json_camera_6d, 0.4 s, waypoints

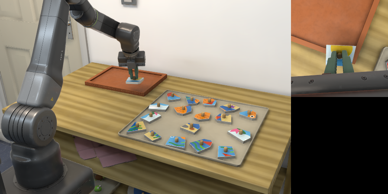R -50 -93 1572, 8 70 71, 100 -2 -9, 11. Base. Camera 683, -5 -90 -44
{"arm": {"position": [-0.050, -0.093, 1.572], "rotation": [0.049, -0.716, 0.697, 0.996, -0.018, -0.089], "gripper": 0.011}, "base": [0.000, 0.000, 0.000]}

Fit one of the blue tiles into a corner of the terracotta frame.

{"arm": {"position": [-0.109, -0.152, 1.700], "rotation": [0.188, -0.714, 0.675, 0.974, 0.046, -0.223], "gripper": 0.008}, "base": [0.000, 0.000, 0.000]}
